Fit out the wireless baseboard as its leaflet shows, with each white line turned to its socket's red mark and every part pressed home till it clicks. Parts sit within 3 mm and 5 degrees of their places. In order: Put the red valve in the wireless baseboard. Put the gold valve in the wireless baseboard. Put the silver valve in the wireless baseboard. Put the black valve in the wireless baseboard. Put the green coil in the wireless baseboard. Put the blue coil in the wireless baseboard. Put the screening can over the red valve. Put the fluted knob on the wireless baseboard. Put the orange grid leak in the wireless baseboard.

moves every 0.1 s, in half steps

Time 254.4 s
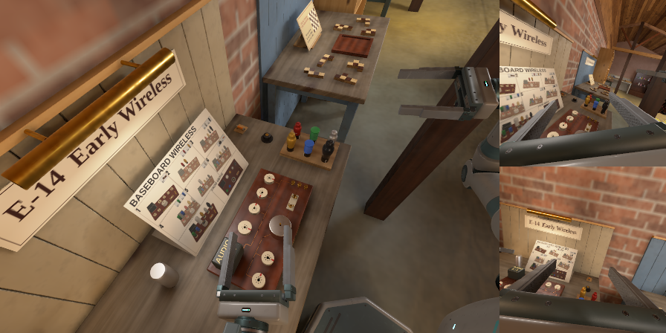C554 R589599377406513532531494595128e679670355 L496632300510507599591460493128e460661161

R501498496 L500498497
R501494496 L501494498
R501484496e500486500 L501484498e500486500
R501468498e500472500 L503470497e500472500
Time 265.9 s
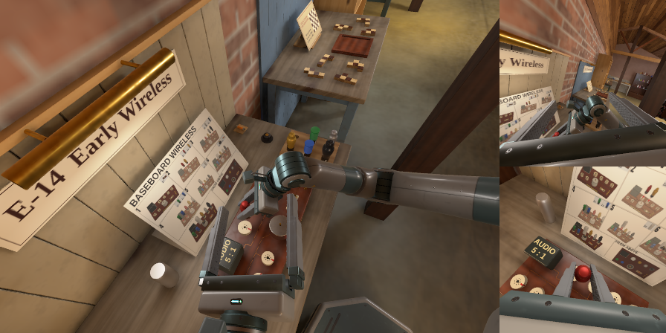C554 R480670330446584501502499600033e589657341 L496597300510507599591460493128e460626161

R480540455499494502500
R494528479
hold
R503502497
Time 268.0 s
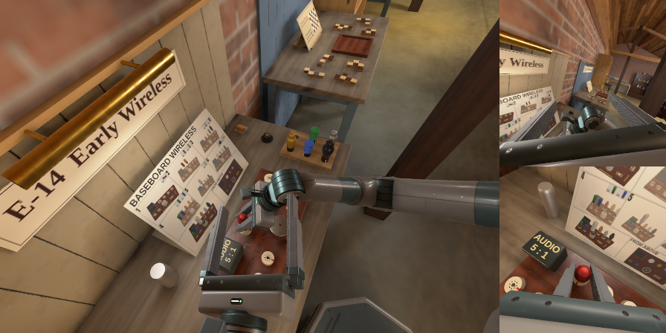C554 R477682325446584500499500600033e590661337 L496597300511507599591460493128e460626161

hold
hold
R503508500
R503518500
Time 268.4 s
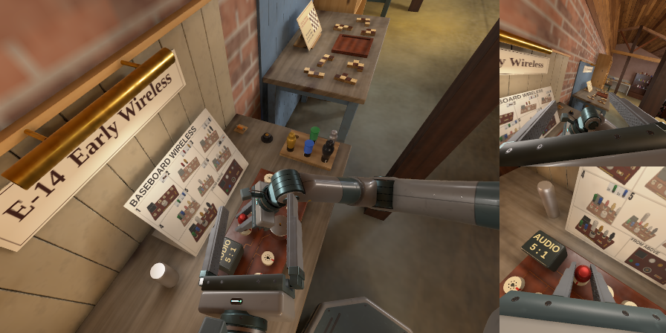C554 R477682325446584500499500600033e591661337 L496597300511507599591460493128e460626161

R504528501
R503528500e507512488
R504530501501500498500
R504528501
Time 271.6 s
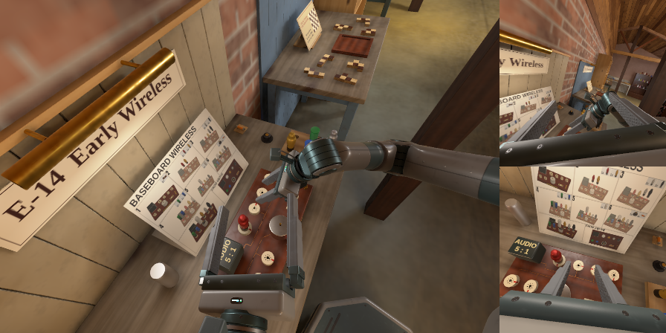C554 R499662345449584519534500594058e602645359 L496597300511507599591460493128e460626161

R561504619500538500500
R561506619500538500500
R563508620501540498500
R564508618501540498500
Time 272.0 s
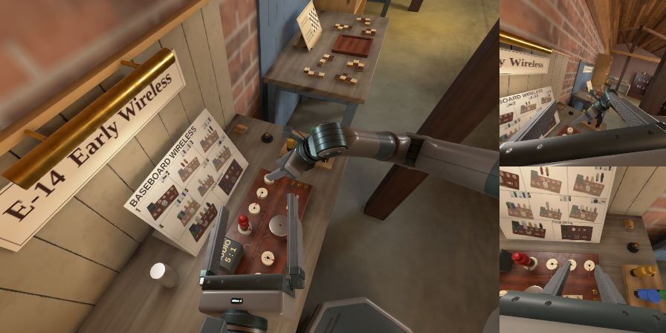C554 R510663366455584529555500584058e613644363 L496597300511507599591460493128e460626161

R565510617501540498500
R566510615500538500500
R568508614500538500500
R569508612500538500500
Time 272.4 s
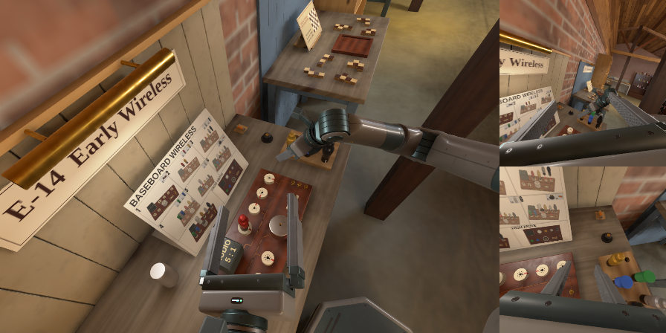C554 R520665384462585538571500571058e623642366 L496597300511507599591460493128e460626161

R568508606500538500500
R565506601503538500500
R556506584503532500500
R545504565503524500500
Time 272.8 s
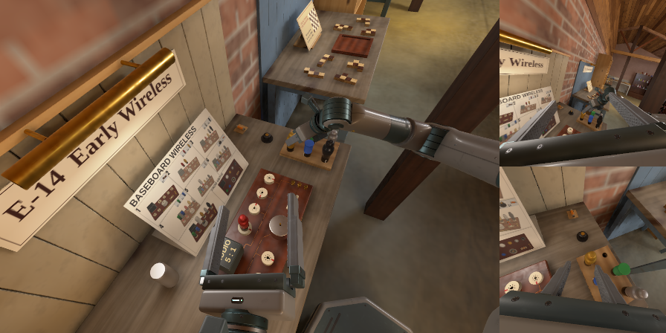C554 R532667403472585546585500552058e630640367 L496597300511507599591460493128e460626161

R528502538500514500500
hold
R505498504
hold
hold
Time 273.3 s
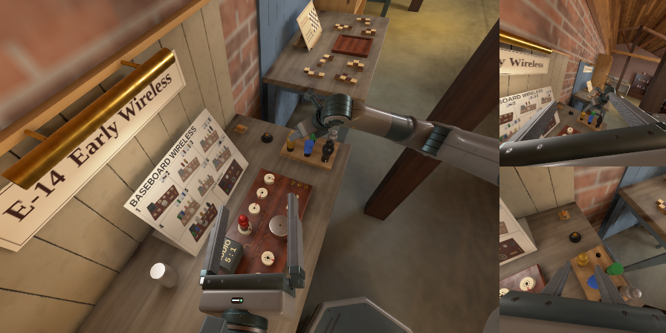C554 R534667407474585547588500548058e631639368 L496597300510507599591460493128e460626161

hold
hold
hold
R500498497
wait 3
R495518509
R488540521
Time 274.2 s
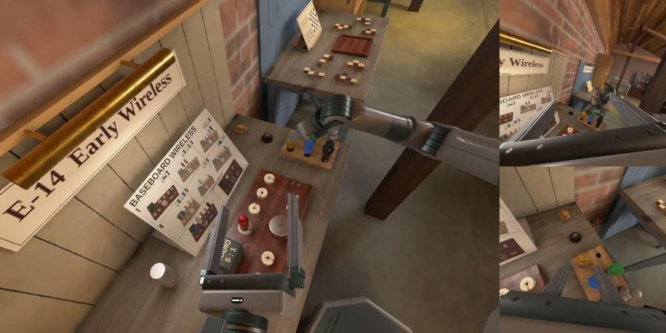C554 R534668407474585547588500548058e631639368 L496597300511507599591460493128e460626161

R482566535
R479576542
R477576541
R480566535
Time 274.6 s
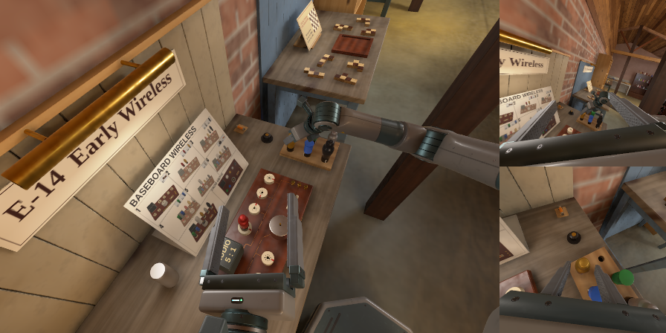C554 R530680414475585546588500548058e629642366 L496597300510507599591460493128e460626161

R487550526
R491534518
R495518509
hold
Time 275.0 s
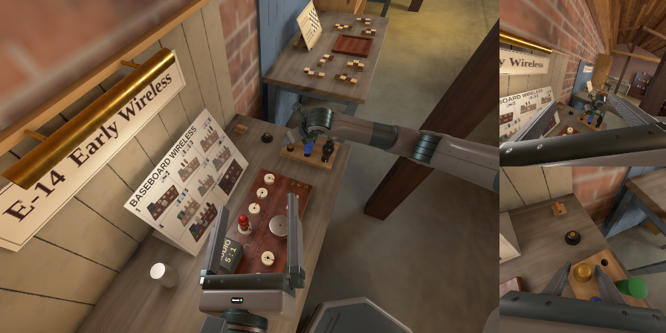C554 R528688418474585546588500548058e627644364 L496597300511507599591460493128e460626161

hold
hold
R503498500500500500460
R503498500500500500460
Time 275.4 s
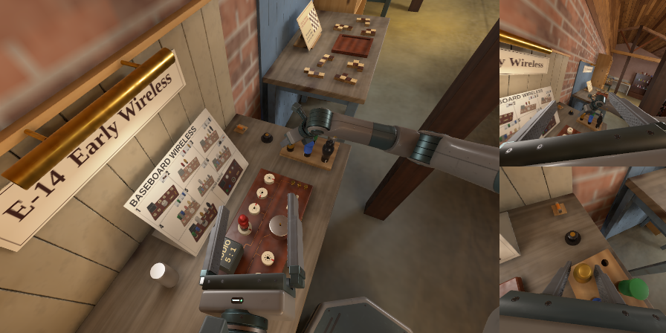C554 R528688418474585547587500548040e627644364 L496597300511507599591460493128e460626161

R503498500500500500460
R501498498
R501496498
R501484498
R500468497
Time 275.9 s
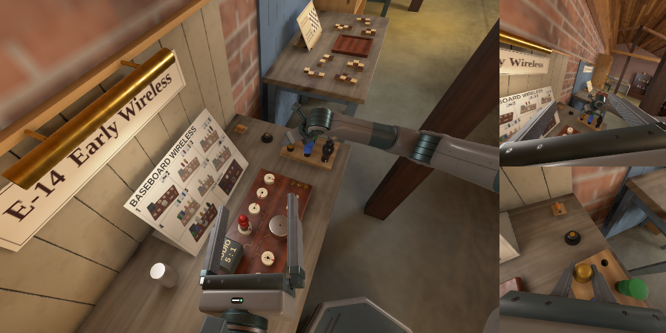C554 R528687418474585546587500548038e627644365 L496597300510507599591460493128e460626161

R498444493500496500500
R492426481500490500500
R474424453500480500500
R456436418500468500500
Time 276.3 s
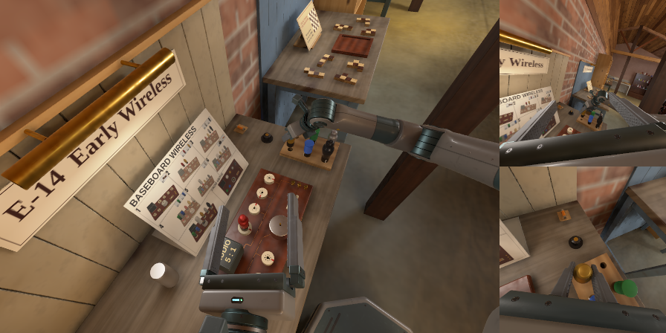C554 R526677415472585545585500553038e626640367 L496597300511507599591460493128e460626161

R440456393500460500500
R435468380500458500500
R433480376500456500500e462514487
R433486376500456500500
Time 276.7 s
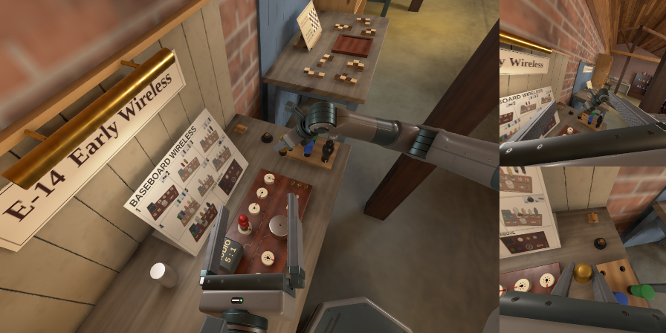C554 R515671396462584538570499572038e622640367 L496597300511507599591460493128e460626161

R433488376500456500500
R434488375497458500500
R434488375497458500500
R437490374499458502500
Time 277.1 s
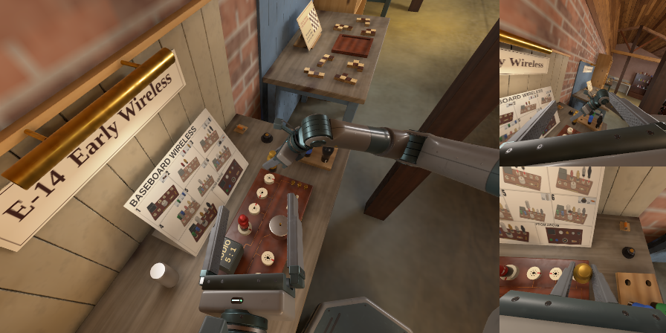C554 R505669378455585528552499585038e613642364 L496597300510507599591460493128e460626161

R435494373500456500500
R436498376500456500500
R441506383500460500500
R449516397499464502500
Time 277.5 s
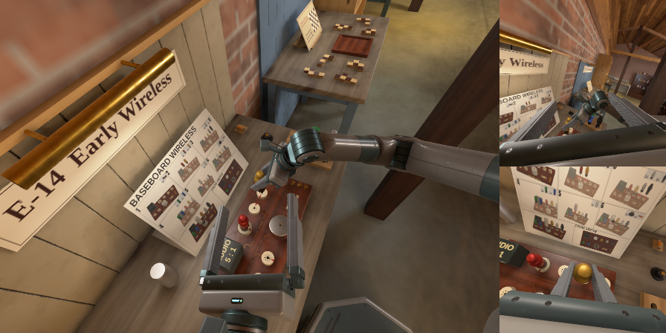C554 R492669354449585514525499597038e603644361 L496597300510507599591460493128e460626161

R465526423499470502500
R478530451499476502500
R490524474
hold
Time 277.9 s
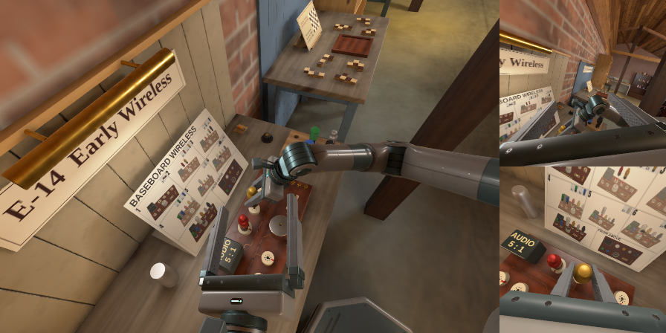C554 R486674343447585506510500599038e600646358 L496597300511507599591460493128e460626161

hold
hold
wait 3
R503498503
hold
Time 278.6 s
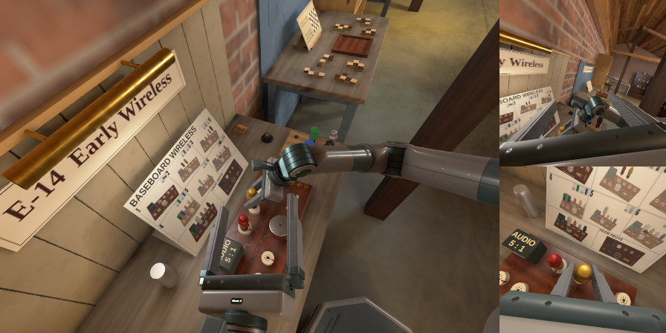C554 R486674343447584506510500599038e600646358 L496597300511507599591460493128e460626161

hold
hold
R503506500
R503514500
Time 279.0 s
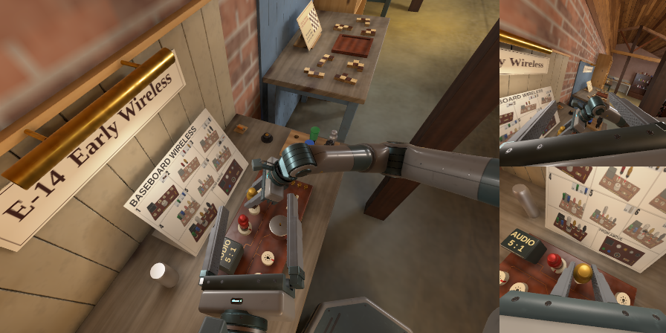C554 R486675343447585506510500599038e600646358 L496597300511507599591460493128e460626161

R503518500
R503516500
R503514500
R503512500
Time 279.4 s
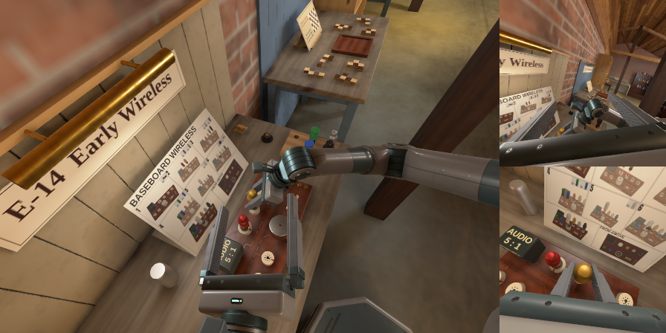C554 R486678343447584506510500599038e601647357 L496597300511507599591460493128e460626161

R503510500
R504508498
hold
hold
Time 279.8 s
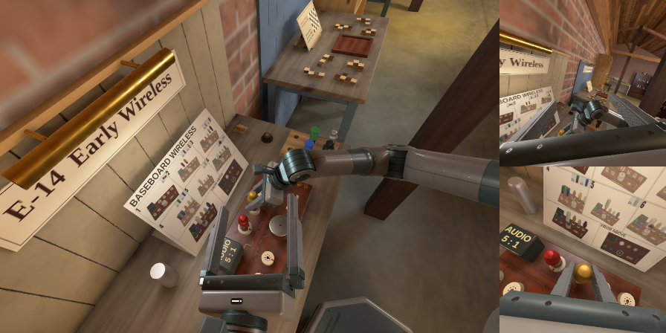C554 R486680343447584506510500599038e602648357 L496597300511507599591460493128e460626161

hold
R501508498
R503518500
R503528500
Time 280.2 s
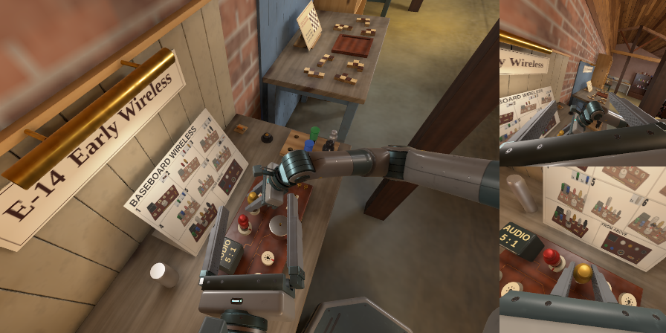C554 R486682343447584506510500600038e602649356 L496597300511507599591460493128e460626161

R503528500
R503528500
R503528500500500497500
R503516500
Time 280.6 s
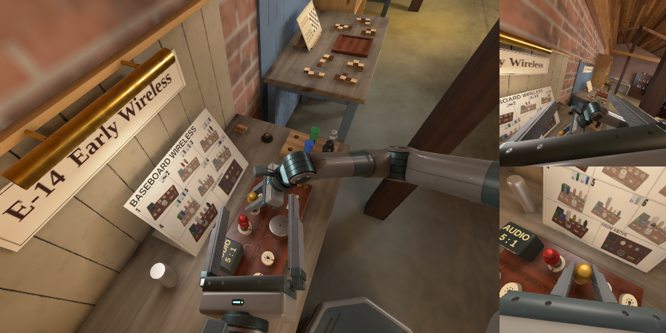C554 R486682343446584506510500600038e602649356 L496597299510507599591460493128e460626161

R504504501
R503498500
R503492500
R503490500
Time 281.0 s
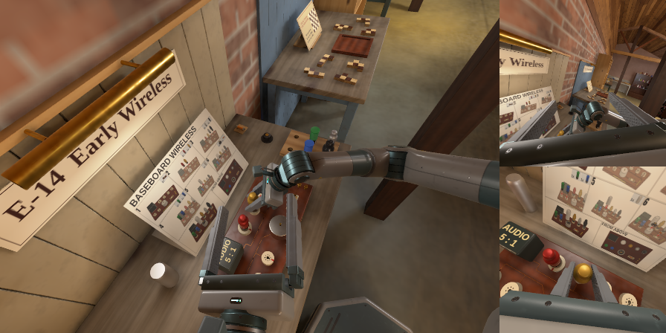C554 R486682343447585506510500600038e602649356 L495597300511507599591460493128e460626161

hold
hold
R503490500500500500517
hold
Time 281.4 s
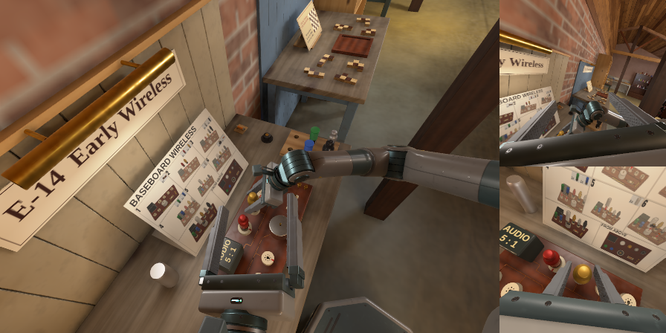C554 R486681343447584506510500600055e602648356 L496597300511507599591460493128e460626161

hold
hold
hold
hold
hold
